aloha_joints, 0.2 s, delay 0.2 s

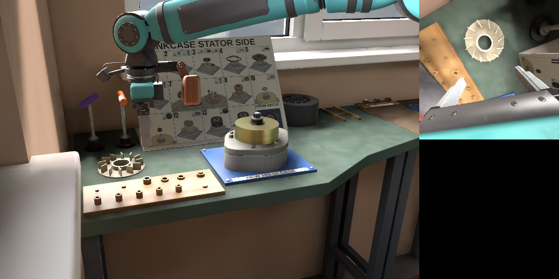R joints 8 24 80 0 76 155, 879 -117 90, -1 0 -100, 28 -96 0, 110. Base. Camera 611 691 396, 14 -92 -36, -99 -15 -1
[0.141, 0.416, 1.396, -0.005, 1.335, 2.713, 1.00, 0.000, 0.000, 0.000]

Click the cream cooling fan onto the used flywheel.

[0.115, 0.524, 1.282, -0.003, 1.328, 2.668, 1.00, 0.000, 0.000, 0.000]
